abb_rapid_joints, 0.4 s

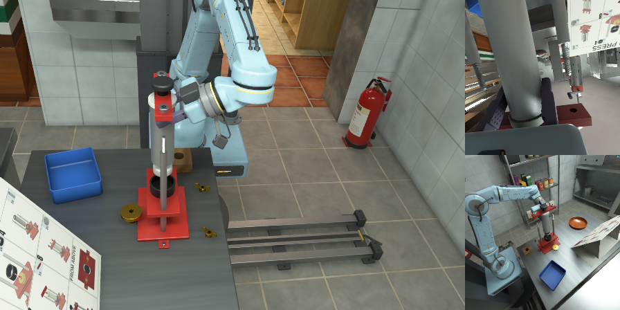R joints -30 15 -24 94 -88 105 75, 504 -80 303, 0 -88 -47, 100 0 0, 49. Torso joints 360. Camera 1186 -103 804, -74 19 -65, 16 98 11
MoveAbsJ [-30.2,14.7,-23.6,94.2,-88.2,104.6,75.3], vmax, fine, tool0;
g_MoveTo 49.1;
Set_torso [360.3];

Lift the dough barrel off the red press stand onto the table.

MoveAbsJ [-30.6,14.4,-24.2,92.4,-89.1,106.3,72.6], vmax, fine, tool0;
g_MoveTo 39.7;
